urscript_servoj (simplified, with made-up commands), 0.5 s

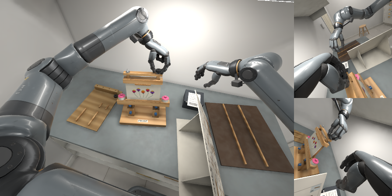R joints 41 52 -31 108 73 -57 -5, 624 -96 298, 15 21 -97, 58 77 26, 34, tips 17 22 123, 26 72 125, 6 73 125, -15 72 121. L joints 64 51 -42 86 105 -81 -28, 605 112 328, -18 -5 -98, -25 97 0, 21, tips 18 -28 123, 25 -64 124, 6 -66 125, -13 -41 58. Torso joints 693. Base. Head 17 49. Camera 124 22 685, 63 19 -75, 29 -96 0
right: servoj([0.7154, 0.8989, -0.5490, 1.8927, 1.2721, -0.9909, -0.0829])
right: rq_move(164)
right: set_thumb([0.017, 0.022, 0.123])
right: set_index([0.026, 0.072, 0.125])
right: set_middle([0.006, 0.073, 0.125])
right: set_ring([-0.015, 0.072, 0.121])
left: servoj([1.1134, 0.8978, -0.7286, 1.5054, 1.8372, -1.4101, -0.4920])
left: rq_move(200)
left: set_thumb([0.018, -0.028, 0.123])
left: set_index([0.025, -0.064, 0.124])
left: set_middle([0.006, -0.066, 0.125])
left: set_ring([-0.013, -0.041, 0.058])
set_torso([0.693])
set_base([0.000, 0.000, 0.0000])
set_head([0.2959, 0.8550])

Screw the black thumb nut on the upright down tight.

right: servoj([0.7141, 0.8984, -0.5487, 1.8887, 1.2747, -0.9893, -0.0877])
right: set_thumb([0.017, 0.021, 0.123])
left: servoj([1.1283, 1.0483, -0.8962, 1.8533, 1.3671, -1.2507, 0.5472])
left: rq_move(160)
left: set_thumb([0.017, -0.021, 0.123])
left: set_index([0.026, -0.074, 0.125])
left: set_middle([0.006, -0.073, 0.125])
left: set_ring([-0.013, -0.040, 0.064])
set_base([0.000, 0.000, -0.0003])
